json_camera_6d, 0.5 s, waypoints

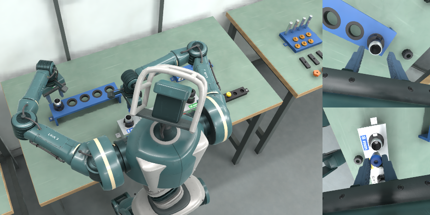R -132 6 1589, -5 57 82, -50 -73 47, 25. L -483 -45 1643, -5 56 82, -75 53 -41, 50. Base. Camera 2307, 6 -57 -82
{"right": {"position": [-0.132, 0.006, 1.589], "rotation": [-0.863, 0.389, -0.322, -0.503, -0.726, 0.470], "gripper": 0.025}, "left": {"position": [-0.483, -0.045, 1.643], "rotation": [0.663, 0.636, -0.394, -0.747, 0.527, -0.406], "gripper": 0.050}, "base": [0.000, 0.000, 0.000]}

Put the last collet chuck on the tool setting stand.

{"right": {"position": [-0.146, 0.018, 1.597], "rotation": [-0.890, 0.344, -0.300, -0.453, -0.752, 0.479], "gripper": 0.016}, "left": {"position": [-0.482, -0.046, 1.643], "rotation": [0.663, 0.639, -0.391, -0.746, 0.523, -0.412], "gripper": 0.050}, "base": [0.000, 0.000, 0.000]}
